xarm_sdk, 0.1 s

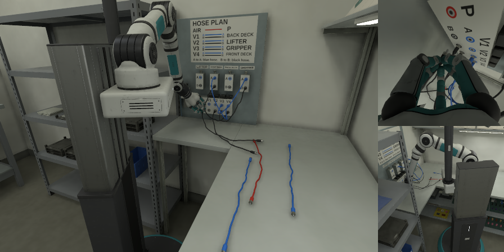R 323 600 119, 61 30 -73, 73 -57 38, 11, tips 0 -13 147, 12 -4 146, 8 11 147, -8 11 147, -12 -5 146. Base. Camera 224 -713 530, 1 93 -37, 100 -2 -2
arm.set_servo_cartesian([322.9, 600.3, 118.8, 152.6, -34.6, 68.6])
arm.set_gripper_position(57)
arm.move_thumb(0.0, -13.3, 147.1)
arm.move_index(12.1, -3.7, 146.4)
arm.move_middle(7.6, 10.6, 146.8)
arm.move_ring(-8.2, 10.7, 146.7)
arm.move_little(-12.2, -4.7, 146.4)
base.move(0.0, 0.0, 0.0)

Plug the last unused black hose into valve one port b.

arm.set_servo_cartesian([334.3, 610.2, 108.2, 152.8, -36.2, 67.4])
arm.set_gripper_position(0)
arm.move_thumb(0.0, -12.9, 147.2)
arm.move_index(11.1, -3.1, 145.7)
arm.move_middle(7.4, 10.1, 146.8)
arm.move_ring(-3.7, -4.3, 138.6)
arm.move_little(-11.1, 8.7, 143.3)
